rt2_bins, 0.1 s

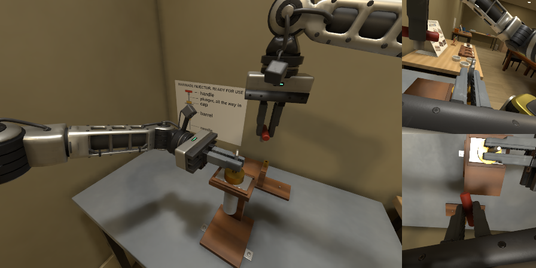R 443 -149 344, 0 0 -100, 26 97 0, 14. L 385 -78 297, -53 -85 0, -85 53 0, 7. Base. Camera 131 -1 506, 88 -1 -48, -1 -100 0

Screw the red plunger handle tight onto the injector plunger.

0 117 141 132 128 127 141 233 128 128 128 128 128 128 255 128 128 128
